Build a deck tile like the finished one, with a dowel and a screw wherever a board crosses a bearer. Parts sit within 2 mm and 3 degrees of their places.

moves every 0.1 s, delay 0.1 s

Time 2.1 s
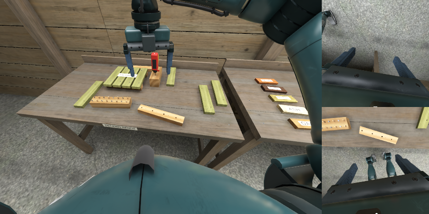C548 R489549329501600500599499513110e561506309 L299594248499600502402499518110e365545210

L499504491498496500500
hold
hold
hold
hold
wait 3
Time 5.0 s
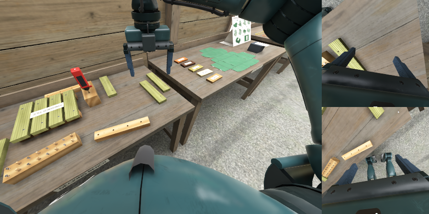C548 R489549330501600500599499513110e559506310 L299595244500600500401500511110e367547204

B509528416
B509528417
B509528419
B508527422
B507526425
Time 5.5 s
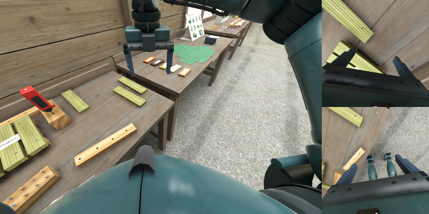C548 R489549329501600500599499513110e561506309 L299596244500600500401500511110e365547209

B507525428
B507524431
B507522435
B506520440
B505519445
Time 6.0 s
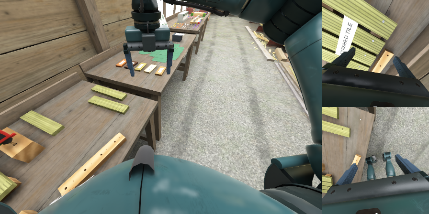C548 R489549329501600500599499513110e560506310 L299595244500600500401500511110e367547206

B504517451
B504515457
B504513463
B503511468
B502509475
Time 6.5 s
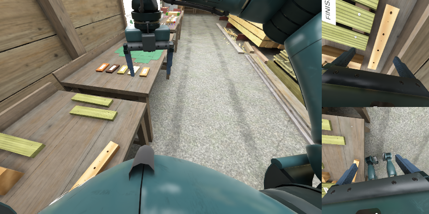C548 R489549329501600500599499513110e560506309 L299595244500600500401500511110e366547207

B501506482
B501504489
hold
hold
hold
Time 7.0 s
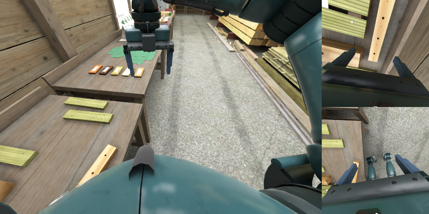C548 R489549329501600500599499513110e561506309 L299595244500600500401500511110e365547209

hold
hold
L499512499500500500460
L499524498500500500460
L499527497500500500460
L499522498500500500467
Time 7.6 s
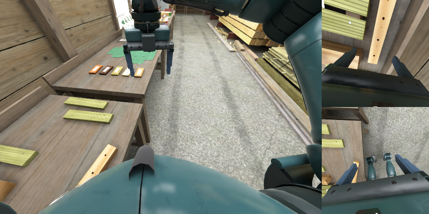C548 R489549329501600500599499513110e560506309 L299601244500600500401500511098e365548209

L500513499
L500504500
hold
hold
hold
hold
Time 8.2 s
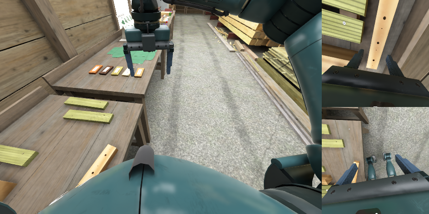C548 R489549329501600500599499513110e560506309 L298607243500600500401500511065e365549209

L500500501
L501500502
L502501503501500499500
L503502504
L503502505
L504502507500500499500
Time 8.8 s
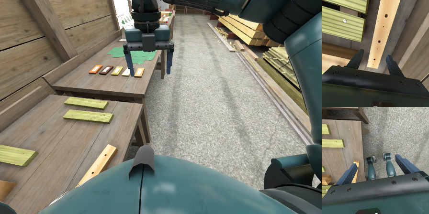C548 R489549329501600500599499513110e560506309 L300607245501600501401501511065e365549209

L505503508501500498500
L505502509501500498500e500503504
L506503510501501498500e500505504
L507503512501501498500e500504504
L508503513501501498500e499504505
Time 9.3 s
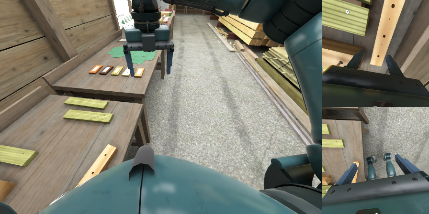C548 R489549330501600500599499513110e560506309 L303609250504600502401504512065e365550211

L509502515501500497500e501502505
L510503516502500497500e499504506
L511503518502501497500e500505506
L513502519502501497500e500505505
L513501520501501497500e500502506
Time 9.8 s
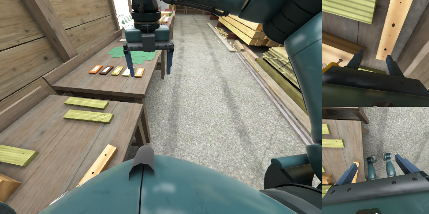C548 R489549330501600500599499513110e560506309 L307610257508600504401508514065e365551214

L512500521501501497500e500501508
L513499522502501497500e499503509
L513499523502502497500
L514497524502502497500
L514495524502501497500
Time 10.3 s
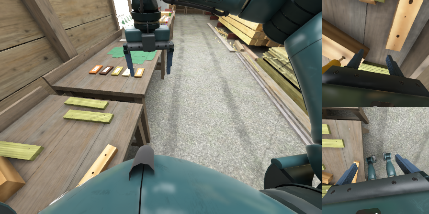C548 R489549329501600500599499513110e561506309 L314609269514599505402513518065e365553219

L514494523501502498500e499498509
L514492524501502498500e500496509
L514491523501502498500e499497511
L513490522501502498500e500497510
L513489521501502499500e498496511
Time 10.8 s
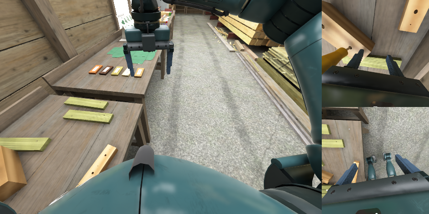C548 R489549329501600500599499513110e560506309 L321605280517598506403516521065e365552223

L513487521501502499500e499495510
L512485520501503500500e499495510
L512484519e499493509
L512484518500502500500e499491510
L511482517500502500500e499491511
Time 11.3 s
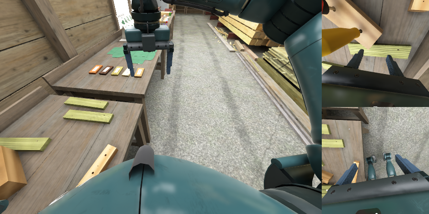C548 R489549329501600500599499513110e560506309 L328598291518598506404516525065e364549228

L510481516500502501500e500493509
L510481514e500492507
L509481512500501501500e499489507
L508480511499501502500e500488506
L508479509499501502500e500488504
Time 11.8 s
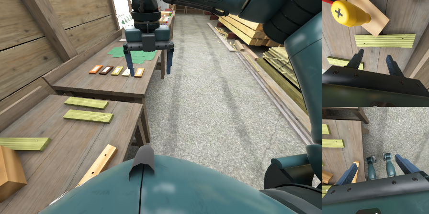C548 R489549329501600500599499513110e560506309 L333587299516598505405514528065e364544233

L507479508500501502500e499488503
L505479506500500502500e499489503
Re500500500 L505479504499500502500e500488502
L505480503499499503500e501488501
L504480502e501489501
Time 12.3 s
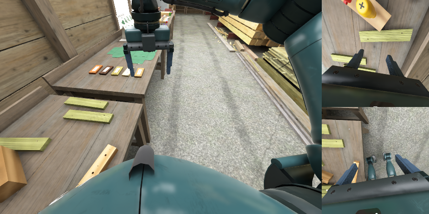C548 R489550329501600500599499513110e560506309 L337575302511599504404510528065e364536235

Re500499499 L503481500499499502500e500488499
L503481499499499503500e501488498
L502481498499498503500e501489498
L502483496499498502500e501489496
L501484496499498502500e501490496
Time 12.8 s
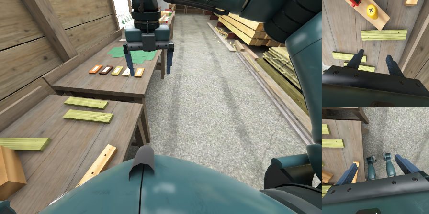C548 R489549329501600500599499513110e560505308 L338565301507600502403506525065e364530234

L500485495499497502500e501491496
L500486494499497502500e501490495
L500486494500498502500e500492495
L500487494500498501500e500494496
L500489493499497501500e501493495
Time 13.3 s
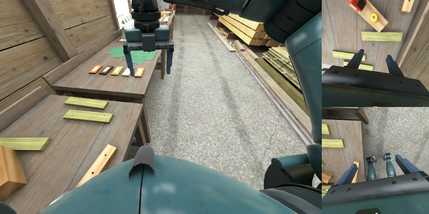C548 R489549329501600500599499513110e560505308 L338558299504600502402503521065e365526232

L500490493499497501500e501493495
L500490493500498501500e500495495
L499491493499498501500e501494495
L499493493499498501500e501495494
L500493494500498501500e500496495
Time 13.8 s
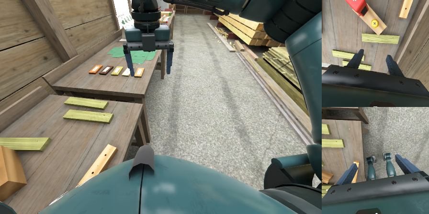C548 R489549329501600500599499513110e560505308 L338553294501600501401501516065e365522229

L500494494500498501500e500497495
L499495495499498501500e501497497
L499496496499498500500e501497498
L500496496500498500500e500498497
L500497497e500498497
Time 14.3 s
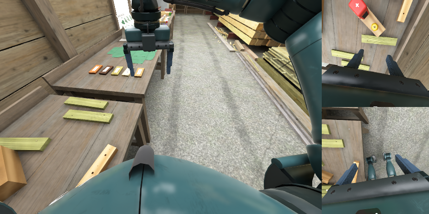C548 R489549329501600500599499513110e560505308 L338550292501600500401501512065e365521227

L500498497500499500500
L500498498
hold
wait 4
L500500499
hold
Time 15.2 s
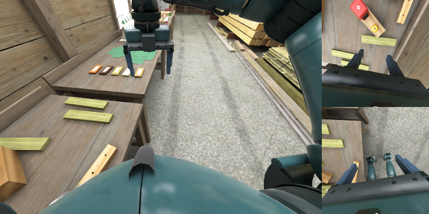C548 R489549329501600500599499513110e560505308 L338549291500600500401500511065e365521226

hold
hold
L491506496
L482514491
L472522486e497517496
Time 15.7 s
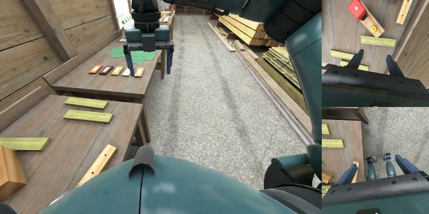C548 R489549329501600500599499513110e560505308 L335551289500600500401500511065e365521226

L464526483e497518498
L460529480499500501500
L461529480
L463530478
L464530476
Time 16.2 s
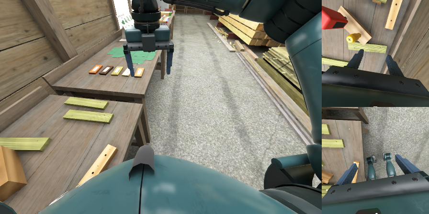C548 R489549329501600500599499513110e560505308 L316566280500600500401500511065e364528225

L468531472
L473531469
L478531465
L483531461
L488530459
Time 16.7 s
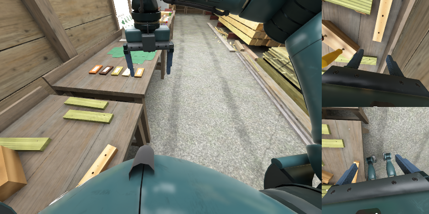C548 R489549329501600500599499513110e561505308 L300584260500600500401500511065e363535220

L492530458
L494530457
L495529457
L496526463
L497522470
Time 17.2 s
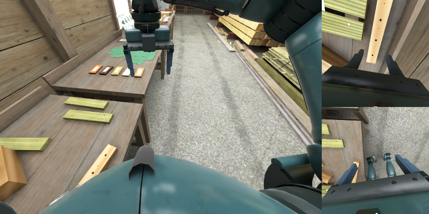C548 R489549330501600500599499513110e561505309 L297600238500600500401500511065e366547207

L498519479
L499516486
L499509493
hold
hold
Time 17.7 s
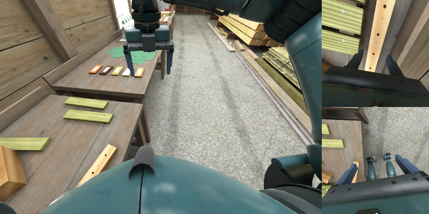C548 R489549330501600500599499513110e561505308 L296607231500600500401500511065e367549204

hold
hold
L500509499500499500487
L501518498
L501521498
L500519499501500500500
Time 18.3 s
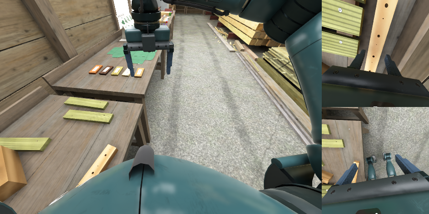C548 R489549329501600500599499513110e561505308 L297612231500600500401500510053e367550205

L500516500
L500513500
L499511500
L499511500
L500511499
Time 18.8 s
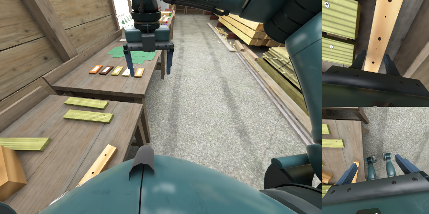C548 R489549329501600500599499513110e560505308 L296620231500600500401500510052e366551206

L500510500
L500506500
hold
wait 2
L500500500500500500477
hold
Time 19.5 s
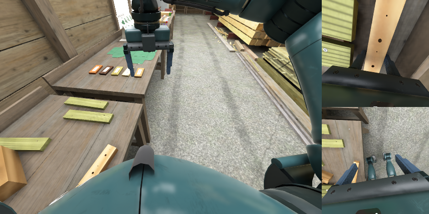C548 R489549330501600500599499513110e560505308 L297623231500600500401500510052e366552208

hold
hold
hold
hold
L500489503
L499477508
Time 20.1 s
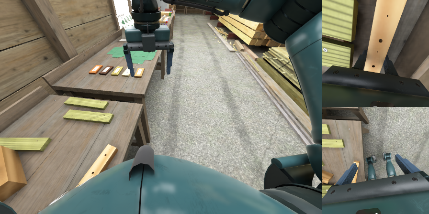C548 R489549329501600500599499513110e561505308 L297623231500600500401500510044e366552208

L497466516500502500500
L496460522500505500500
L497456527499506500500
L498455531499506500500
L502460536500507500500
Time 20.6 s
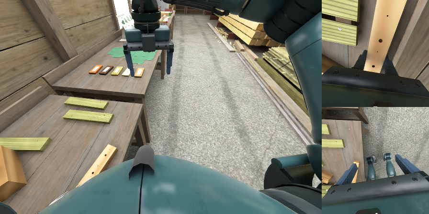C548 R489549330501600500599499513110e561505308 L295603241500600500401500517044e365545211

L507468538500509500500
L510479534500513500500
L512487530500517500500
L513492528500519500500
L515495529500519500500
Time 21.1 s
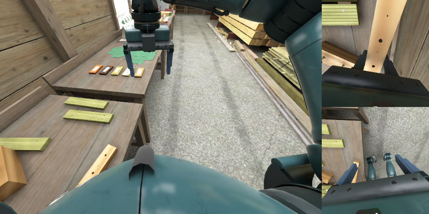C548 R489549329501600500599499513110e561505308 L299590260499600500408500540044e363536220

L518498530500519500500
L521500530500519499500
L524500530501519499500
L528500530501519500500
L532501529500519500500
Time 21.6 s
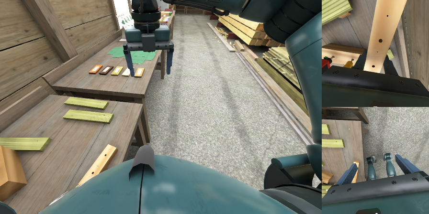C548 R489549329501600500599499513110e561505308 L312589277499600500431500573044e363535222

L536502528500519500500
L537502526500519499500
L537502523500519499500
L540502522501519500500
L543503521500519500500
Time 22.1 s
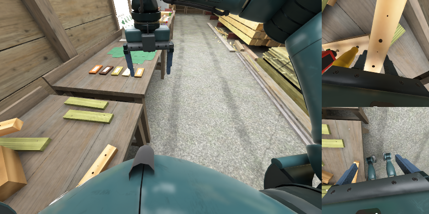C548 R489549329501600500599499513110e561505308 L330591290499600500458500591044e363535223

L545502521500519499500
L547502521500519499500
L547503519500519499500
L545503518500519500500
L541503515500519500500
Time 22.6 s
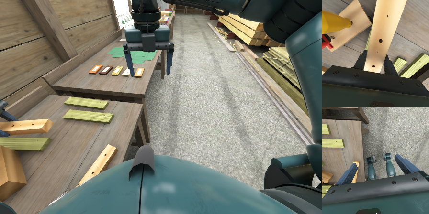C548 R489549329501600500599499513110e560505308 L355593301500600500494500600044e363533226

L537503513500519499500
L533504511500519499500
L529504510500519500500
L522502507501519500500
L516502505500519499500
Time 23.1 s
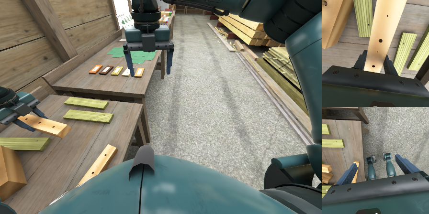C548 R489549329501600500599499513110e560505308 L374595307499600500530500596044e364531233

L513502504500519499500
L511502503500519500500
L510502502500519500500
L510502502500519500500
L510501503500519500500
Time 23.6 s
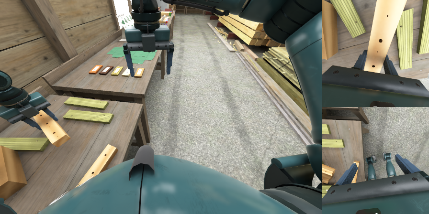C548 R489549329501600500599499513110e561505308 L380596309500600500562500579044e365530236

L509501502500519500500
L508502501500519500500
L508502501500519500500
L508502501500519500500
L507502501500519500500
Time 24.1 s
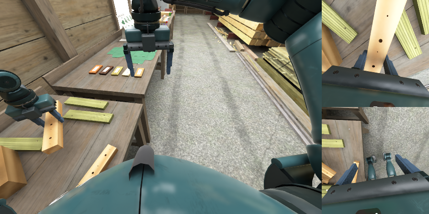C548 R489549329501600500599499513110e561505308 L385597310500600500586500551044e365530238

L506502501500519500500
L506502501500519500500
L505502500500519500500
L505502499500519500500
L504502499500518500500
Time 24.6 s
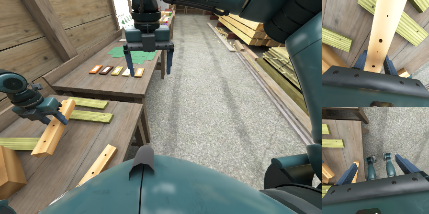C548 R489549329501600500599499513110e561505308 L389599310500600500599500513044e365531240

L504502500500518500500
L504502500500519500500e501496502
L503502499500519500500
L503501499500519500500
L503502499500518500500
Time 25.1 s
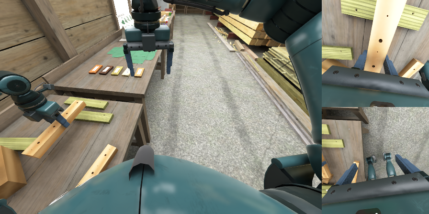C548 R489549330501600500599499513110e560505308 L390600310500600500598500481044e366530240

L502502499500515500500
L501501499500510500500
L501500499500505500500
hold
L500499500
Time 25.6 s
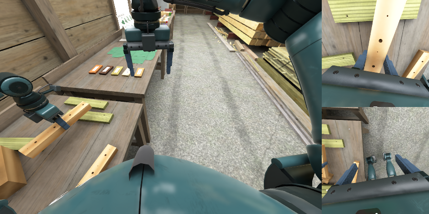C548 R489549329501600500599499513110e561505308 L391601309500600501592500462044e366530240

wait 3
B500499503
B500496511
B501491522
B502486534
B503482544
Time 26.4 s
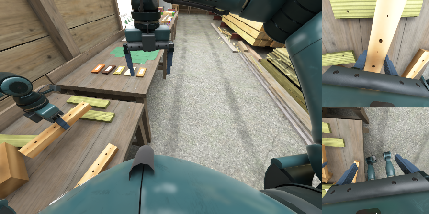C548 R489549330501600500599499513110e561505308 L391601309500600500592500462044e366530241

B503478554
B504475562
B504473568
B505471573
B505470577
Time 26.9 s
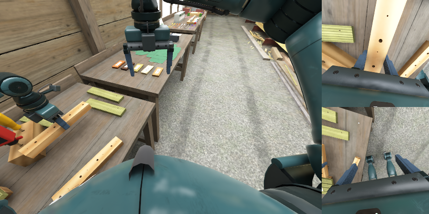C548 R489549329501600500599499513110e560505308 L391601309500600501593500462044e365530240

B505469578
B505470577
B505471575
B505472571
B505474565
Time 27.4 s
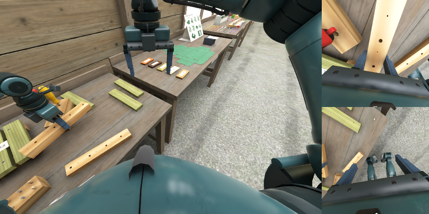C548 R489549330501600500599499513110e560505310 L391601309500600501593500462044e367530237

B504477558
B503481549
B502485539
B501489528
B500493516
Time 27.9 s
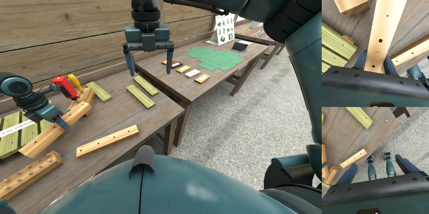C548 R489549330501600500599499513110e560505308 L391601309500600501593500462044e366530240

hold
hold
hold
hold
hold
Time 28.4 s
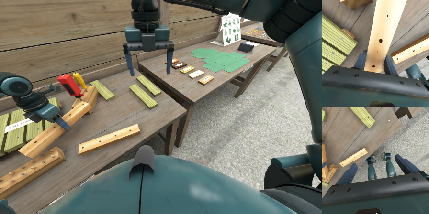C548 R489549329501600500599499513110e561505308 L391601309500600500593500462044e366530240

L506499509
L513500519
L520503530
L524507537
L526514538500499500500
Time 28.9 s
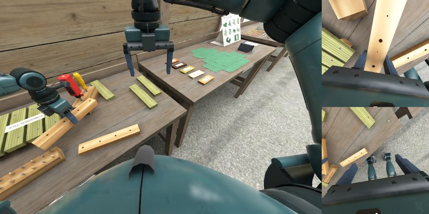C548 R489549330501600500599499513110e560505308 L397602319500600500593500462044e368529250

L524522535
L519528528e520506533
L513531520
L508526512
L504519507
